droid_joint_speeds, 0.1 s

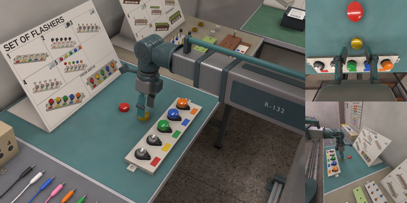R joints 10 84 61 60 0 -85 -10, 618 -97 46, -1 0 -100, 0 -100 0, 49. Torso joints 623. Camera 213 649 771, 35 -69 -63, -86 -50 6

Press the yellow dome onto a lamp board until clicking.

[0.00, 0.00, 0.000, 0.000, 0.00, 0.00, 0.00, 0.49, 0.000]
